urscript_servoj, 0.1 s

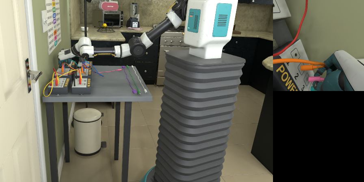R joints 37 23 49 -14 -41 -4, 609 -564 922, 3 -58 -81, 99 -11 12, 0, tips 12 36 124, 16 56 126, 7 45 63, -10 43 56, -22 42 51. Torso joints 415. Base. Camera 879 1001 1338, -43 -84 -34, -90 44 6
servoj([0.6538, 0.4026, 0.8533, -0.2495, -0.7185, -0.0630])
rq_move(255)
set_thumb([0.012, 0.036, 0.124])
set_index([0.016, 0.056, 0.126])
set_middle([0.007, 0.045, 0.063])
set_ring([-0.010, 0.043, 0.056])
set_little([-0.022, 0.042, 0.051])
set_torso([0.415])
set_base([0.000, 0.000, 0.0000])

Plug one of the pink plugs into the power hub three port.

servoj([0.6525, 0.4007, 0.8330, -0.2543, -0.7016, -0.0553])
rq_move(254)
set_thumb([0.021, 0.058, 0.115])
set_index([0.020, 0.035, 0.117])
set_middle([0.007, 0.044, 0.063])
set_little([-0.021, 0.041, 0.052])
